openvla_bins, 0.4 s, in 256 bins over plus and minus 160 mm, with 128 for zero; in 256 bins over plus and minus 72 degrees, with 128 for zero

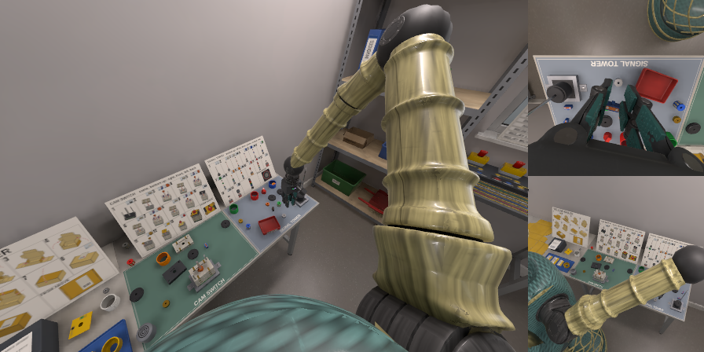R 126 128 902, 0 74 67, -91 28 -31, 23. Base. Camera 838, 0 -75 -66

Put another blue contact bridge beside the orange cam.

62 154 81 128 98 101 31 128 128 128
